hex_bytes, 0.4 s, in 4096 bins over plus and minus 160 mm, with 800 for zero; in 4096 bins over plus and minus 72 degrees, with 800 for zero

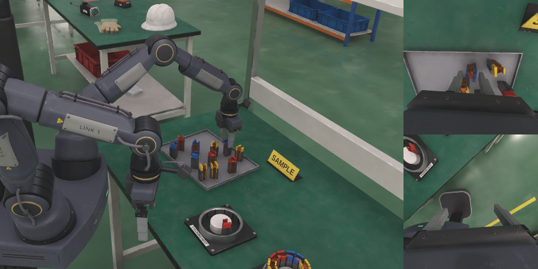R -98 714 810, 0 100 0, -5 0 -100, 110. L 136 916 1492, 0 100 0, 54 0 -84, 37. Base. Camera 980, 2 51 86, 100 -4 0

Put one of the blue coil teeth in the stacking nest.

8008008008008008000008007FF805800800800FFF800800800
